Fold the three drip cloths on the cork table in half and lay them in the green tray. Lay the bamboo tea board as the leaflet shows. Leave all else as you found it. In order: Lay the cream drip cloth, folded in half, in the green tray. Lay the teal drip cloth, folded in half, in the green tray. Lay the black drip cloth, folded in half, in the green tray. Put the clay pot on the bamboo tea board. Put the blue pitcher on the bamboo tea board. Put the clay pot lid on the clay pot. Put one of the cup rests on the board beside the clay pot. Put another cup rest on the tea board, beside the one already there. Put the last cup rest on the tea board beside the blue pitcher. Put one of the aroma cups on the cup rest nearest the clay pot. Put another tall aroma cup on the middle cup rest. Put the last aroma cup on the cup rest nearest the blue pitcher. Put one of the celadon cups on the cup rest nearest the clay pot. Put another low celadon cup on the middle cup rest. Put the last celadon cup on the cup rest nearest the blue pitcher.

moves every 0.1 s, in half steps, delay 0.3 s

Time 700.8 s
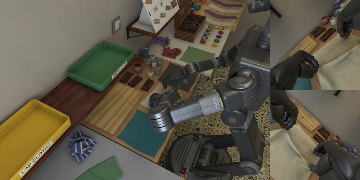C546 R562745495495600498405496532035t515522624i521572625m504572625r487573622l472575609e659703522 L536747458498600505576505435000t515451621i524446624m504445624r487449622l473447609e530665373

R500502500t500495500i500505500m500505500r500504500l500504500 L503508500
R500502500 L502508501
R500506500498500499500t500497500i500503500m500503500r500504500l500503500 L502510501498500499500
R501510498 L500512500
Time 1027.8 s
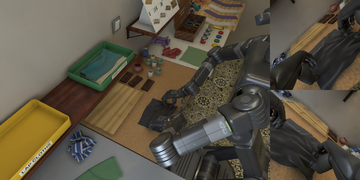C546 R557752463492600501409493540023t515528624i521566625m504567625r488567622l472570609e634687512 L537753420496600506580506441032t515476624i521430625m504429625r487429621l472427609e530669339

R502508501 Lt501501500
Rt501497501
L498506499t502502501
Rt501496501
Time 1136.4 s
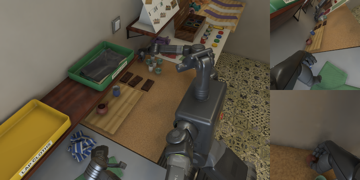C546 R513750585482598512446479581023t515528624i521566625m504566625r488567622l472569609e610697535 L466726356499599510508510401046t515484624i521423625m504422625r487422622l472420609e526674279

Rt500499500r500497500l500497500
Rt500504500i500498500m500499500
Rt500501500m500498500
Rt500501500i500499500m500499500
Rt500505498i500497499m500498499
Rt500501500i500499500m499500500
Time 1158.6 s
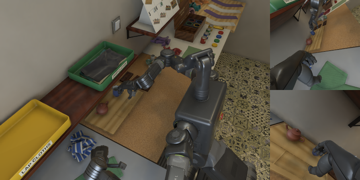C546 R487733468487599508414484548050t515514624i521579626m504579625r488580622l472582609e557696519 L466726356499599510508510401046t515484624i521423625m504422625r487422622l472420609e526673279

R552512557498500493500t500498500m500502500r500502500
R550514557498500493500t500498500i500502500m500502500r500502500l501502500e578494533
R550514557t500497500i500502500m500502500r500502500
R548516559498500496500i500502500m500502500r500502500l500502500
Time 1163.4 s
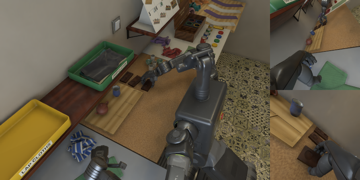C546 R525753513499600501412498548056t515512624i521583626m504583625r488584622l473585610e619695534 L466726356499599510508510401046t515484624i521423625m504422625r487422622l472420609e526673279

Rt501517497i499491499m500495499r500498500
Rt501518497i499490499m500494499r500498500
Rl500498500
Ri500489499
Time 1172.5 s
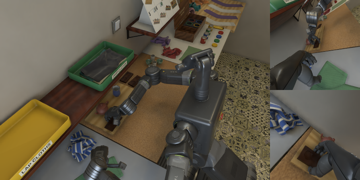C546 R468749427499600501412499548055t515513624i521583626m503583626r487583621l472580609e531704483 L466726356499599510508510401046t515484624i521423625m504422625r487422622l472420609e526673279

Ri500501500m501501500r500501500l500504500
Rt499500500
Rt500501500
hold
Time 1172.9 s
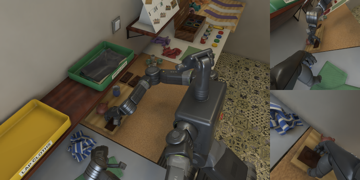C546 R468749427499600501412499548065t515507624i521586626m503587626r487586621l473586609e531704483 L466726356499599510508510401046t515484624i521423625m504422625r487422622l472420609e526674279

Rt500501500
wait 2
R505480504r500501500l500501500
R507466508e497466508
R514464521m500499500e500454523
R524476535502502501500e510466537
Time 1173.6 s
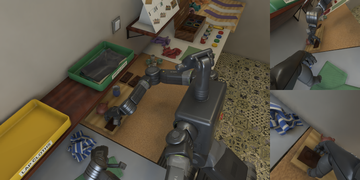C546 R468749427499600501412499548065t515507624i521586626m504588626r487587621l473589609e531704483 L466726356499599510508510401046t515484624i521423625m504422625r487422622l472420609e526673279

R536486555e523486552
R544490568500504500500e535496564
R548494573e541498568
R546498572e542502567
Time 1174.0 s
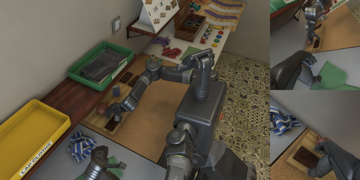C546 R470744430499600501413498549065t515507624i521587626m504587626r487587621l473589609e531698488 L466726356499599510508510401046t515484624i521423625m504422625r487422622l472420609e526674279

R544496571500502500500e545500564
R540496570500504500500e547500558
R538496569500504500500e549498554
R537500568500504500500e550498553
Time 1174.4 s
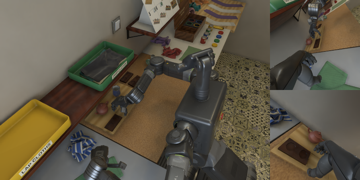C546 R479743444499600501413498550065t515507624i521587626m504587626r487587621l473589609e539697501 L466726356499599510508510401046t515484624i521423625m504422625r487422622l472420609e526673279

R537500568e553498552
R536498569500502500500e556496549
R534498571500504500500e560496547
R533498572e562494541
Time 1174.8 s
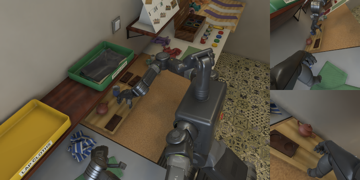C546 R486743457498600501415498552065t515507624i521587626m504587626r487587621l473589609e549697512 L466726356499599510508510401046t515484624i521423625m504422625r487422622l472420609e526673279

R532500571
R532498571500502500500
R531500568500504500500
R530500570
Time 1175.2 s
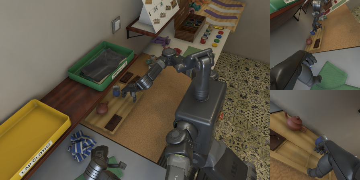C546 R492743471498600501416498554065t515507624i521587626m504587626r487587621l473589609e561697522 L466726356499599510508510401046t515484624i521423625m504422625r487422622l472420609e526673279

R527500570501504498500
R526500569e562490524
R520502570500504500500e560488520
R518504573
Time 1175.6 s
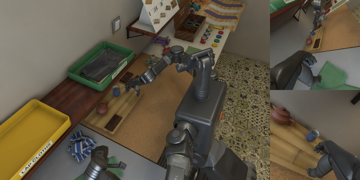C546 R498743485498600501417498556065t515507624i521587626m504587626r487587621l473589609e574696529 L466726356499599510508510401046t515484624i521423625m504422625r487422622l472420609e526673279

R512506574
R508512576500504500500r500499500l499500500
R504512578l499502499
R502512577500504500500
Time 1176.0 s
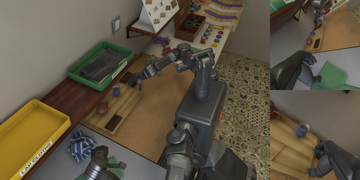C546 R502743498498600501418498557065t515507624i521587626m504587626r487587621l473589609e586695533 L466726356499599510508510401046t515484624i521423625m504422625r487422622l472420609e526673279

R500510570
R498510559
R498508546500502500500
R500506533
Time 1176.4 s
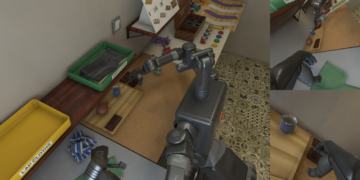C546 R503746513499600501419498559065t515507624i521587626m504587626r487587621l473587610e595695535 L466726356499599510508510401046t515484624i521423625m504422625r487422622l472420609e526673279

R500502517
hold
hold
hold
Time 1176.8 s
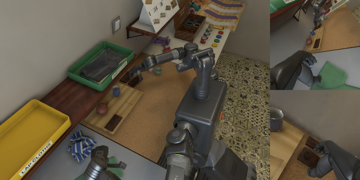C546 R502748523499600501420499560065t515507624i521587626m504587626r487587621l473587610e598695535 L466726356499599510508510401046t515484624i521423625m504422625r487422622l472420609e526673279

hold
hold
R501500498
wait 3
R502502501
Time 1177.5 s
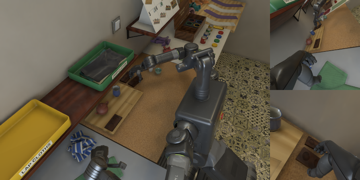C546 R502748524499600501420499560065t515507624i521587626m504587626r487587621l473587610e598695535 L466726356499599510508510401046t515484624i521423625m504422625r487422622l472420609e526673279

R502506501
R502512501
R500514500e499498502
R500514500
R500510500
R503508500
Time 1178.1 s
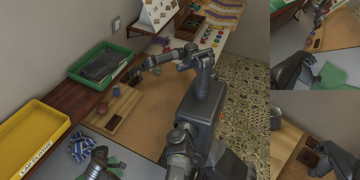C546 R502750524499600501420498560065t515507624i521587626m504587626r487587621l473587610e598696535 L466726356499599510508510401046t515484624i521423625m504422625r487422622l472420609e526673279

R503508500
hold
hold
hold
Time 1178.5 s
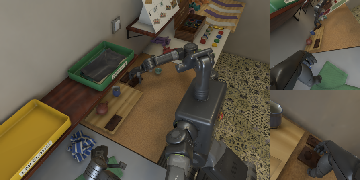C546 R502752524499600501420499560065t515507624i521587626m504587626r487587621l473587610e597696535 L466726356499599510508510401046t515484624i521423625m504422625r487422622l472420609e526674279

Rt500503500m500497500r500498500l500501499
Ri500501500m500499500l500499499
Rt500508500i500498500m500498500l500500499
Rt500501500
Rt500502500m500496500r500497500l499503498
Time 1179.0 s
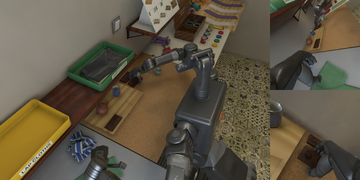C546 R502753524499600501420499560063t515508624i521587626m504586626r487586621l473586610e598696535 L466726356499599510508510401046t515484624i521423625m504422625r487422622l472420609e526674279

Ri500497500l499503498
Rl499503498
Rt500501500i500501500l499502498
Rt500507500i500499500m500498500l499501498
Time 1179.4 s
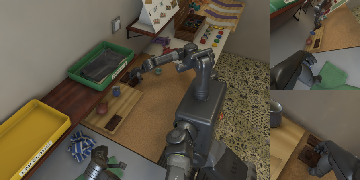C546 R502753524499600501420499560057t515512624i521585626m504583626r487583621l474583611e597696535 L466726356499599510508510401046t515484624i521423625m504422625r487422622l472420609e526674279

Rt500512499i500496499m500496499r500496500l499496498
Rt501514498i500494499m500495499
Rt501515498i500493500m500494499
Ri500494500
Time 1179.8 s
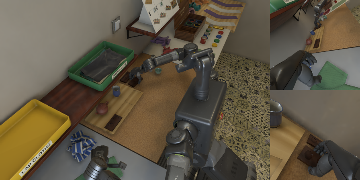C546 R502753524499600501420499560053t515514624i521583626m504582626r487582621l473583609e597696535 L466726356499599510508510401046t515484624i521423625m504422625r487422622l472420609e526674279

Rt500517497i500491499m500492498l500498500
hold
Rm500492499
hold
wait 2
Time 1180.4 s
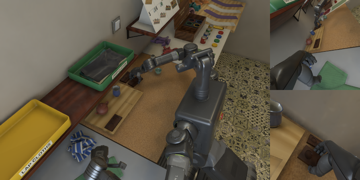C546 R502753524499600501420499560051t516515624i521582625m504581625r487580621l472578609e597696535 L466726356499599510508510401046t515484624i521423625m504422625r487422622l472420609e526674279

hold
R503484500
R504470495
R505462486502498501500
R506468475500496500500t499518497
R506476455500492500500
R506482439500490500500
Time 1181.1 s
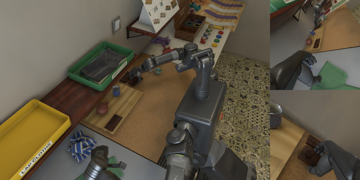C546 R502751523499600501420498560051t516515624i521582625m504581626r487580621l472578609e598695535 L466726356499599510508510401046t515484624i521423625m504422625r487422622l472420609e526674279

R503490430500490500500
R499492432498490499500
R498496433498490499500e466498495
R496498435500492500500
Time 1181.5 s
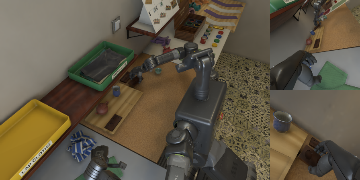C546 R503746515499600501417498556051t515515624i521582625m504581626r487580621l472578609e597694535 L466726356499599510508510401046t515484624i521423625m504422625r487422622l472420609e526674279

R494498435500492500500
R494500435498492499500
R490498437498490499500
R488500439500492500500
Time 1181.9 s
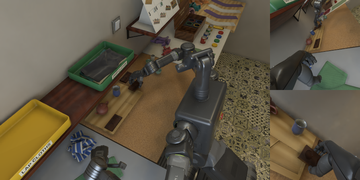C546 R503745502499600501414498551051t515515624i521582625m504581626r487580621l472578609e591695534 L466726356499599510508510401046t515484624i521423625m504422625r487422622l472420609e526674279

R483498440500494500500
R480498443500496500500e444502481
R478498443e442500477
R476498445e442500474
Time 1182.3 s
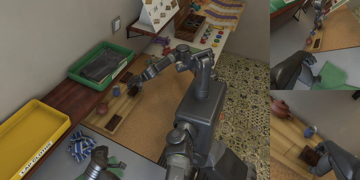C546 R501745490499600501411499546051t515515624i521582625m504581626r487580621l472578609e582696532 L466726356499599510508510401046t515484624i521423625m504422625r487422622l472420609e526674279

R476500442
R475500444
R473500442
R472498444
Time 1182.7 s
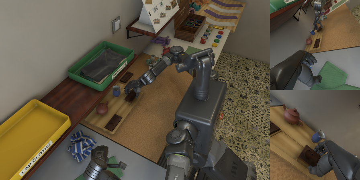C546 R496745478499600501410499544051t515515624i521582625m504581626r487580621l472578609e571697527 L466726356499599510508510401046t515484624i521423625m504422625r487422622l472420609e526673279

R472500444
R472500447e447500460
R476502452
R478502459
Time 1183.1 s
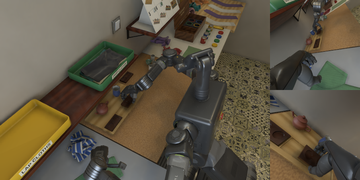C546 R491746467499600501410499544051t515515624i521582625m504581626r487580621l472578609e559699521 L466726356499599510508510401046t515484624i521423625m504422625r487422622l472420609e526673279

R484504468
R488504479
R496502489
hold
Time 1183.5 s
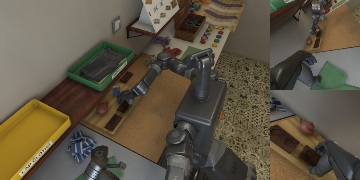C546 R485746457499600501410499544051t515515624i521582625m504581626r487580621l472578609e550699513 L466726356499599510508510401046t515484624i521423625m504422625r487422622l472420609e526673279

hold
hold
hold
hold
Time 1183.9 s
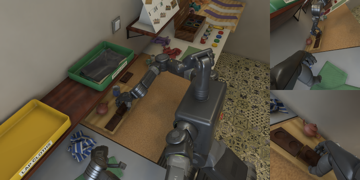C546 R483747454499600501410499544051t515515624i521582625m504581626r487580621l472578609e548700511 L466726356499599510508510401046t515484624i521423625m504422625r487422622l472420609e526673279

R503496502
hold
hold
R502498501
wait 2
R502500501503500500500
R502502501504500498500
R501502498506500499500
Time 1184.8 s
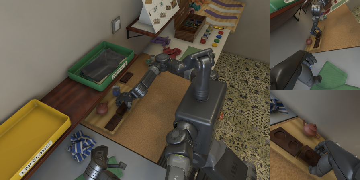C546 R483747454499600501410499544051t515515624i521582625m504581626r487580621l472578609e548700511 L466726356499599510508510401046t515484624i521423625m504422625r487422622l472420609e526673279

R501502498504500498500
R501502498504500498500
R500502500505502496500
hold
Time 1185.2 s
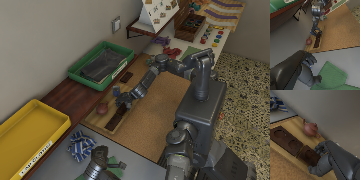C546 R483748454500600504410498544051t515515624i521582625m504581626r487580621l472578609e547700510 L466726356499599510508510401046t515484624i521423625m504422625r487422622l472420609e526673279

R502498501503500500500
hold
hold
hold
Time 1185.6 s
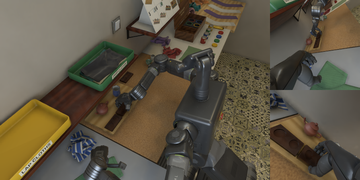C546 R483748454502600506411499545051t515515624i521582625m504581626r487580621l472578609e546700508 L466726356499599510508510401046t515484624i521423625m504422625r487422622l472420609e526673279

R503498500
R503500500
R503502500
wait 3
R502500501t500509499i500496500m500496499r500499500
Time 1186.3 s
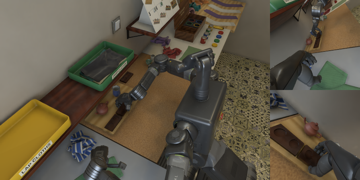C546 R483749454502600507410499544051t515515624i521582625m504581626r487580621l472578609e546700509 L466726356499599510508510401046t515484624i521423625m504422625r487422622l472420609e526673279

Rt500499500i500499500m500499500r500499500
Ri500501500m500501500r500501500l500501500
Rt500499500i500502500m500502500r500502500l500502500
R503498500t500498500i500503500m500503500r500503500l500503500
hold
Rt500494500i500503500m500503500r500504500l500505500
Rt500494500i500502500m500502500l500507500
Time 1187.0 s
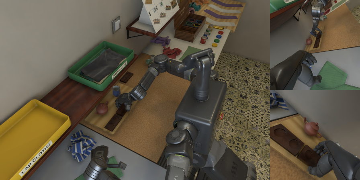C546 R483749454502600507410499544055t515514624i521584625m504583626r487581621l472579609e546700509 L466726356499599510508510401046t515484624i521423625m504422625r487422622l472420609e526673279

Rt500494500i499500500l501504501
Ri500499500
Ri500501500m500501499r500502500l500502500
Ri500501500
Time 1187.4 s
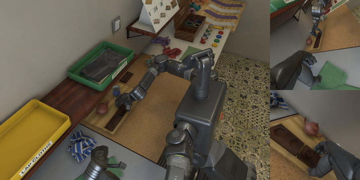C546 R483749454502600507410499544063t515508624i521587625m504586626r487585621l472586609e546700508 L466726356499599510508510401046t515484624i521423625m504422625r487422622l472420609e526673279

Rt500501500m500501500l500503499
hold
Rl500501500
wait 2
R503484502t500498500i500502500m500501500r501502500l500501500
R505472506m500502500l500502499
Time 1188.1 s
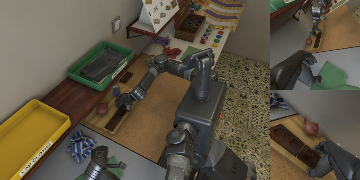C546 R483749454502600507410499544065t515507624i521587625m504587626r487587621l473590609e546700508 L466726356499599510508510401046t515484624i521423625m504422625r487422622l472420609e526673279

R511468516499500502500t500496500i500504500m500504500r500504500l500503499e509478514
R518476526t500498500i500502500m500502500r500502500l500502499
R528484546497502500500t500496500i500504500m500504500r500504500l500505498
R537490558496502502500t500498500i500502500m500502500r500502500l500502499
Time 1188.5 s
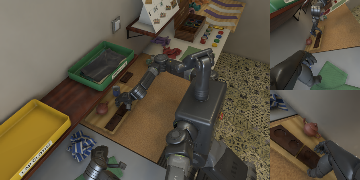C546 R483747454502600507410499544067t515506624i521588625m504588626r488589621l472591609e546699509 L466726356499599510508510401046t515484624i521423625m504422625r487422622l472420609e526673279

R543494570t500496500i500504500m500504500r500504500l500504499
R544496571499502502500i500502500m500502500r500502500l500502499
R540496570497502500500t500496500i500504500m500504500r500504500l500503499e570492547
R535498566i500502500m500502500r500502500l500502499e569490542
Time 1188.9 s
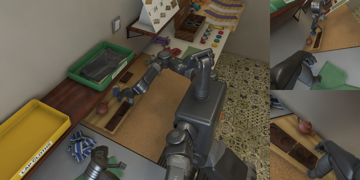C546 R488743462501600505411499545075t515502624i521592625m504592626r488593621l473594607e553697516 L466726356499599510508510401046t515484624i521423625m504422625r487422622l472420609e526673279

R528498569497502500500t500496500i500503500m500504500r500504500l499504498e570490537
R526500569i500502500r500502500e568494533
R520500573499502502500t500497500i500503500m500503500r500503500l499504498
R518500573m500502500r500502500l499505498
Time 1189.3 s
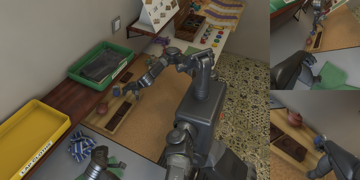C546 R495743475500600503411498546083t515498624i521596625m504596626r488596622l473596607e566696525 L466726356499599510508510401046t515484624i521423625m504422625r487422622l472420609e526673279

R513500572498502503500t500497500i500503500m500503500r500503500l499506497
R512502571r500503500
R509502572t500498500i500503500m500503500r500503500l500504498
R504502568t501498500m500503500r500503500
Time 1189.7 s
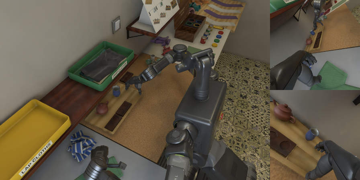C546 R499743489500600503412498547090t515494624i521599625m504599626r488599622l472596606e580695531 L466726356499599510508510401046t515484624i521423625m504422625r487422622l472420609e526674279

R500502567
R495504566t500498500i500501500m500502500r500502500l500502499e526492505
R491506568e522492504
R486508569499502502500t500499500i500502500m500502500r500502500l500502499
